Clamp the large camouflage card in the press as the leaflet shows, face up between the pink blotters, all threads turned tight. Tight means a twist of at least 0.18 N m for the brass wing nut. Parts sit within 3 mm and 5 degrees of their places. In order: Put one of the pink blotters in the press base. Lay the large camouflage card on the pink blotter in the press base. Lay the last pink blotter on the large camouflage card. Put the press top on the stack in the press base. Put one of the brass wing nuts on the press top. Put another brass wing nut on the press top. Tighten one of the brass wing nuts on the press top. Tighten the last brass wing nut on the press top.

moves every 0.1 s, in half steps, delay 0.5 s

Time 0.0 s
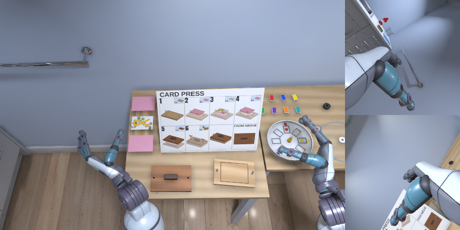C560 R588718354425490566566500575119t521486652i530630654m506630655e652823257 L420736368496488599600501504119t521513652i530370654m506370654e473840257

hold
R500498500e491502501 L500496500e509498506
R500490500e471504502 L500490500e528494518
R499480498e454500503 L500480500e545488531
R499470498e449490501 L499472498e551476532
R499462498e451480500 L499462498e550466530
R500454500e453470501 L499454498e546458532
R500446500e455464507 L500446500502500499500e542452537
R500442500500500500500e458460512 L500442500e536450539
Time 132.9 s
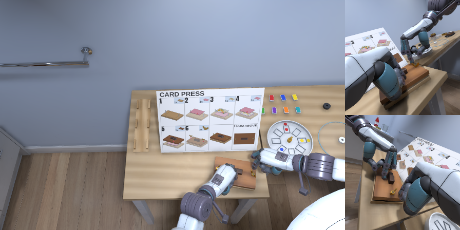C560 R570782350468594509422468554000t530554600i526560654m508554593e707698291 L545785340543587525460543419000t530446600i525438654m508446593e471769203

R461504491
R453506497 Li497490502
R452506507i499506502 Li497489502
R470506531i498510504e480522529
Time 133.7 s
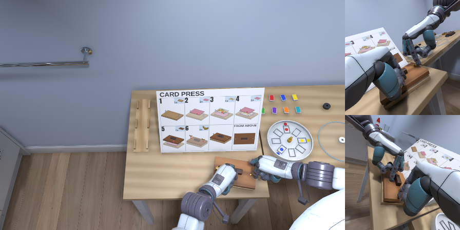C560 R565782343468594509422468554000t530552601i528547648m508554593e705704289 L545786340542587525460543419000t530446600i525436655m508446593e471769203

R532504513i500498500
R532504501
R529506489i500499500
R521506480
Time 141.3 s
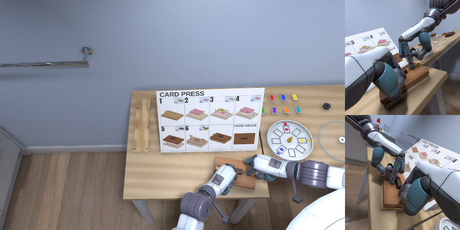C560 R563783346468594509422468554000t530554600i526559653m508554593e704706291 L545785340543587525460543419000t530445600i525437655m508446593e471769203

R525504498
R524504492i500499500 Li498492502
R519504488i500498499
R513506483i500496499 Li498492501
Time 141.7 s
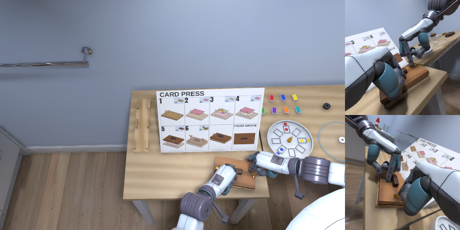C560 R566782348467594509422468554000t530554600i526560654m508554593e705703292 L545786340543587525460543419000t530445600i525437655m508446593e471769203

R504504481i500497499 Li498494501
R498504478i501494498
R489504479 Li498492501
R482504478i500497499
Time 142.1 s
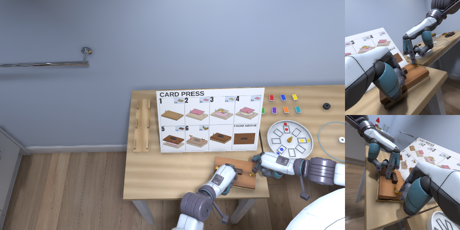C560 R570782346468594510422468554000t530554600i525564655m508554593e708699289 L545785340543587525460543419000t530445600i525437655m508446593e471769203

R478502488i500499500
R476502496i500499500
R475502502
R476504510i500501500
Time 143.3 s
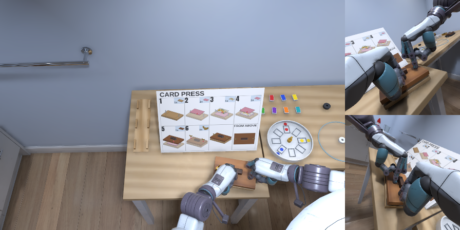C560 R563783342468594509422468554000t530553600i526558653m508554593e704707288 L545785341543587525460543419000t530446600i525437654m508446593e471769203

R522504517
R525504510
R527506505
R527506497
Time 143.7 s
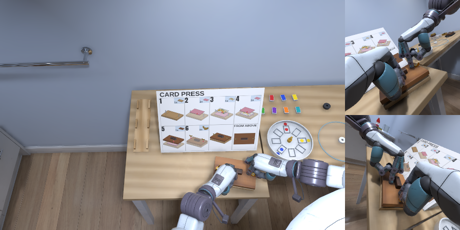C560 R563783347467594509422468554000t530554600i526559654m508554593e704706291 L545785341543587525460543419000t530446600i525437654m508446593e471769203

R522504491i500499500
R518504487i500498499 Li498491502
R513504483
R503506479i500497499
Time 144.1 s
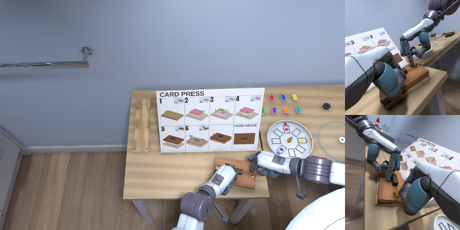C560 R567783348467594509422468554000t530554600i526561654m508554593e706702291 L545785341543587525460543419000t530446600i525437654m508446593e471769203

R498504478i501495499
R489504479i501495499
R481504481
R476504489
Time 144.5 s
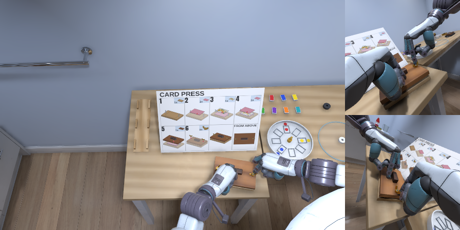C560 R571783345468594510422468554000t530554600i525563655m508554593e708699288 L545785341543587525460543419000t530446600i525437654m508446593e471769203

R476504496i500499500
R476504503
R476504510i499501500
R478504518i500501500
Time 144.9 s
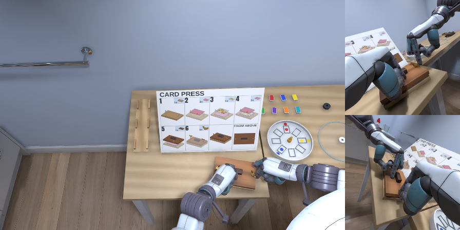C560 R570783341468594510422468554000t530554600i526558653m508554593e708701285 L545785340543587525460543419000t530446600i525437655m508446593e471769203

R484504524 Li498492501
R489504528i499502501
R495504529
R502504529i499503501
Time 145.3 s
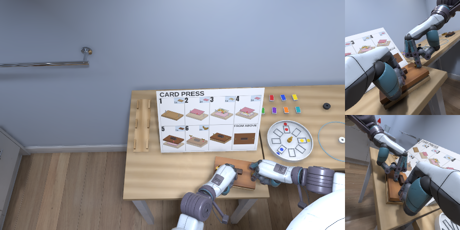C560 R565783340467594509422468554000t530553600i526557653m508554593e706705286 L545786340542587525460543419000t530446600i525437655m508446593e471769203

R509504530
R514504526
R519504523
R524504516i500501500
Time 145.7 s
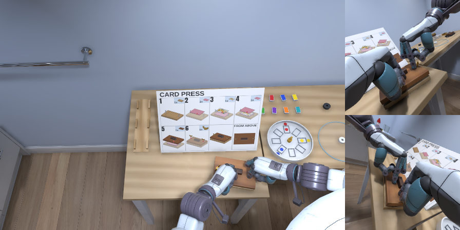C560 R562783344468594509422468554000t530553600i526558653m508554593e704708289 L545785340543587525460543419000t530446600i525437654m508446593e471769203

R525504510
Ri500499500
R509506506i500501500
Ri500499500
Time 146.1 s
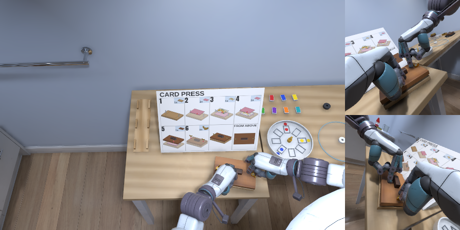C560 R564783348467594509422468554000t530554600i526561654m508554593e704705291 L545785340543587525460543419000t530446600i525437654m508446593e471769203

hold
hold
Ri500498499
R502504503i500497499
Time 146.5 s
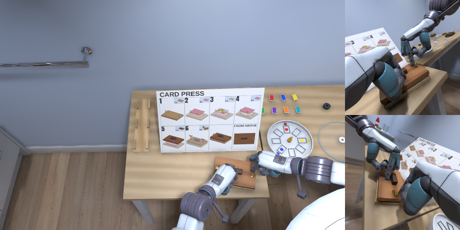C560 R567783348468594509422468554000t530554600i526561654m508554593e706702291 L545785340543587525460543419000t530446600i525437654m508446593e471769203

R508504497i500499500
R512504490
R514504484i501496499
R511504484i501494498
R504504481i501493498
R496506479
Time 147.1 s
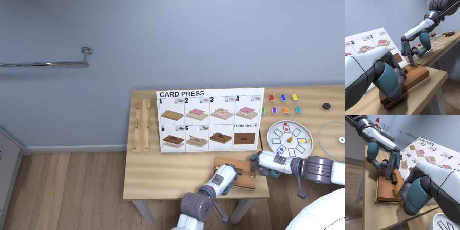C560 R568783348468594509422468554000t530554600i525562654m508554593e706702290 L545785341543587525460543419000t530446600i525437654m508446593e471769203

R489506479i501492497
R482506478i501492497
R474506478
R471504476i501492497
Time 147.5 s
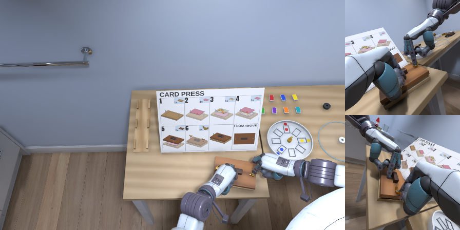C560 R570783346468594510422468554000t530554600i525565655m508554593e708700287 L545785341543587525460543419000t530446600i525438654m508446593e471769203

R467504474
R462506474i501494498 L503548505i497489502
R462506477i501495498 Li497488503
R462506477t500502499 L504548507
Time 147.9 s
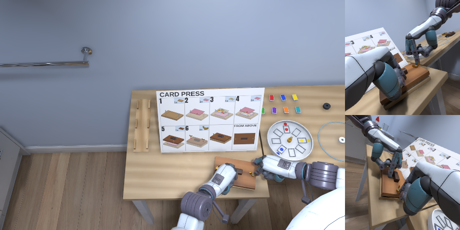C560 R570783345469594511423468555000t530554600i526561654m508554593e708702286 L545785341542587525460543419000t530446600i526439654m508446593e471769203

R466506479i500497499
Li498491502
Rt500503499 Li498492501
R470508479i500501500 Li498493501
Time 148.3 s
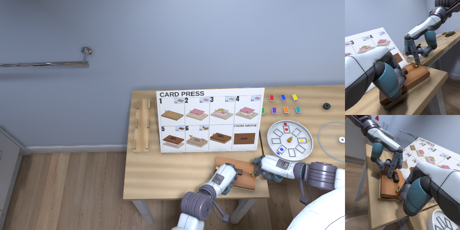C560 R569783345469594512423468555000t530553600i526556652m508554593e707703286 L545785341542587525460543419000t530446600i526439654m508446593e471769203

Ri500502501 Li498493501
Rt500502500i499506502 Li498493501
Ri499507502
R483506480i499508502
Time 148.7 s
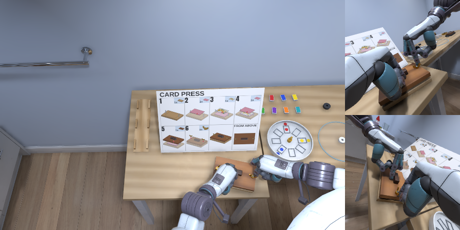C560 R568783345469595511422468554000t530552601i527553651m508554593e706704287 L545785341542587525460543419000t530445600i525436655m508446593e471769203

R507504484t500502500i499509502
R519494493i499509502
R521476511t500502499i499506501 Li498493501
R518468529i499505501
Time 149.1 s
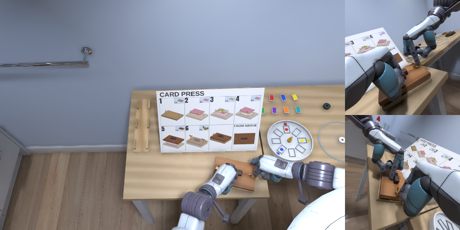C560 R568783344469595511422468554000t529551601i527553651m508554593e706703287 L545785341542587525460543419000t530445600i525437654m508446593e471769203

R519482542t500502499i499503501
R515500535i500501501 L503548508i499496500
R509504522i500499500 L502550506
hold
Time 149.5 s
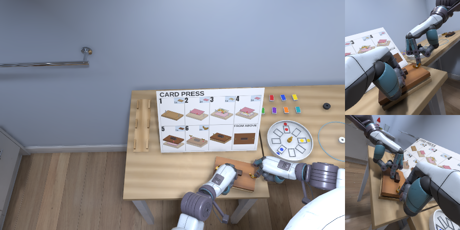C560 R571781343468594510422468554000t529553601i526560654m508554593e709698287 L545786340543587525460543419000t530445600i525435655m508446593e471770203

hold
L502552506
R497506502 Li499496500
R481506488i500499500
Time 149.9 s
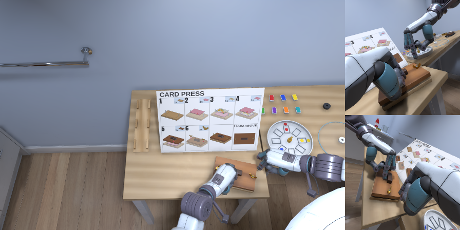C560 R574778349467594509422468554000t529555600i526561654m508554593e710693290 L545786341543587526460543419000t530445600i525437655m508446593e471769203

R463506471e489534493
R450508458
R449510456
R464526469
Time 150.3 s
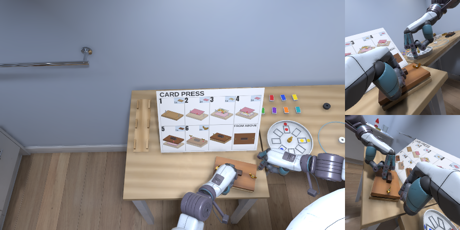C560 R574778349467594509422468554000t529555600i526560654m508554593e710693289 L545786341543587526460544419000t530445600i525436655m508446593e471769203

R482534490
R493528507 Li499497500
R495514518
R496504524
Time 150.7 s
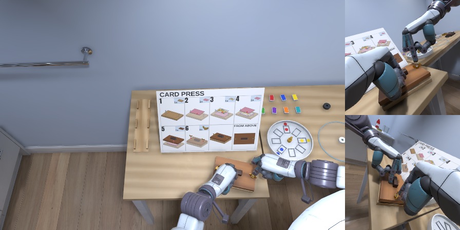C560 R565779341468594509422468554000t529554600i526560654m508554593e707702287 L545786341543587526460544419000t530445600i525437655m508446593e470769203

R499504524
R502504522
R505504518 Li499497500
R508502516
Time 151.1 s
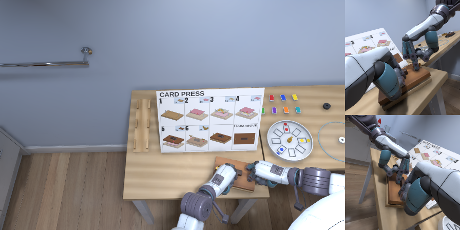C560 R562783340467594509422468554000t529554600i526560654m508554593e704707286 L545786341543587526460544419000t530445600i525437655m508446593e470769203

R511502517
R512504516 Li499498500
R514504515
R516504511
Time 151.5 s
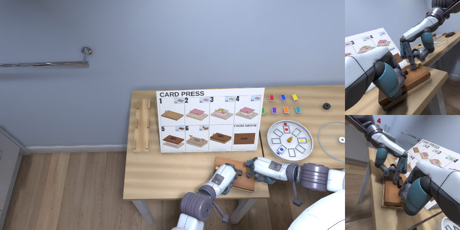C560 R562783343467594509422468554000t529554600i526559654m508554593e704707289 L545786341543587526460544419000t530445600i525436655m508446593e470769203

R518504510 Li499498500
R519506507 Li499498500
R518506505 Li499498500
R514506503i501496499 Li499498500
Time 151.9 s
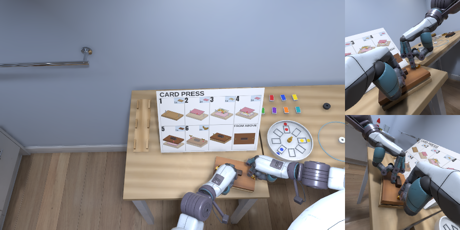C560 R564783344467594509422468554000t529554600i526561654m508554593e705705289 L545786341543587526460544419000t530445600i525436655m508446593e470769203

Ri501495498 Li499498500
Ri501494498 Li499498500
Ri501494498
Ri501496499
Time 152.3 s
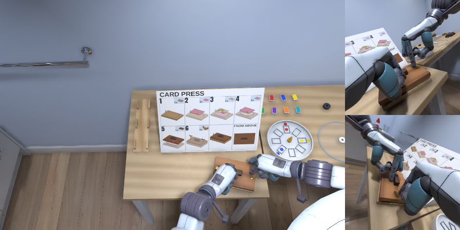C560 R567783345467594509422468554000t529555600i525563655m508554593e706703289 L545786341543587526460544419000t530445600i525437655m508446593e470769203

Ri501494498
Ri501493498 Li499499500
R500502504i501491497
R501502509
R504502510i502490497
R507502507
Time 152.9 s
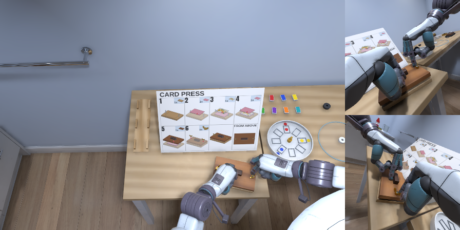C560 R568783345467594509422468554000t529555600i525564655m508554593e706702288 L545786341543587526460544419000t530445600i525437655m508446593e470769203

R510502501
R511504498
R508504495
R508504495i500495498
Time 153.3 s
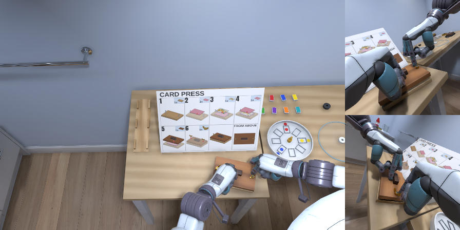C560 R568783346467594509422468554000t529555600i526560654m508554593e706702289 L545786341543587526460544419000t530445600i525437655m508446593e470769203

R507502493
R506502491
R504504491i500496498
R502504492
